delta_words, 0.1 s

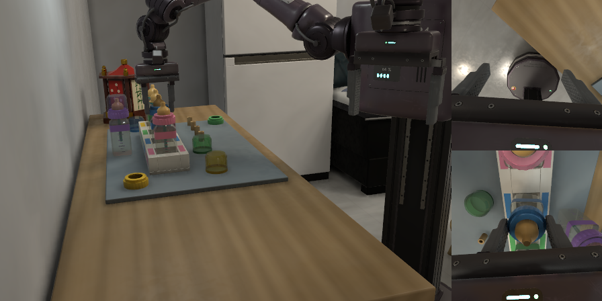R -187 238 1158, 0 100 -1, -95 0 -31, 55. L 254 154 669, 0 100 0, -77 0 63, 110. Base. Camera 384, -1 30 95, 100 3 0

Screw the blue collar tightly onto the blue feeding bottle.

R away 1 tipaway 1 cw 28 close 6 L right 0 B500500500
